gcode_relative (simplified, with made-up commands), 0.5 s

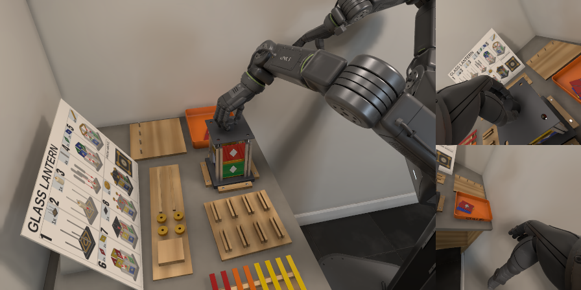R 400 -309 251, 0 1 -100, 95 -32 0, 81, tips 13 -10 103, 18 89 104, 3 90 105, -11 90 102, -24 88 86. L 590 -8 188, 1 0 -100, -88 -47 -1, 21, tips 12 -24 104, 17 -57 105, 3 -57 105, -11 -51 102, -23 -53 92. Base. Camera 450 692 695, 19 -75 -64, -97 -23 -1

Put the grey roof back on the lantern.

T2 G91 G1 X-0.4 Y-0.4 Z-0.7 A0.0 B0.0 C0.0 S6.1
T2 M100 (thumb) -1.1 0.6 0.6
